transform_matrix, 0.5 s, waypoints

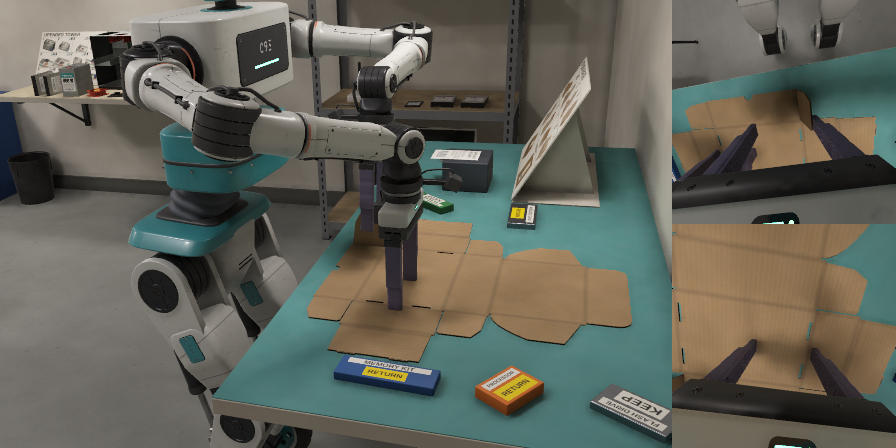R 477 -188 815, 0 0 -100, 7 -100 0, 100. L 374 -33 875, 1 -14 -99, -7 99 -14, 100. Base. Camera 804 -1227 1379, -37 85 -38, 92 38 -5
right matrix: 0.998 0.065 0.001 0.477 0.065 -0.998 0.000 -0.188 0.001 0.000 -1.000 0.815; gripper: 0.100
left matrix: -0.998 -0.066 0.013 0.374 -0.067 0.988 -0.139 -0.033 -0.003 -0.140 -0.990 0.875; gripper: 0.100
base: 0.000 0.000 0.000

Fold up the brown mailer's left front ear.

right matrix: 0.998 0.063 -0.001 0.476 0.063 -0.998 0.000 -0.188 -0.001 0.000 -1.000 0.804
left matrix: -0.998 -0.060 0.027 0.380 -0.066 0.931 -0.360 -0.102 -0.004 -0.361 -0.933 0.852
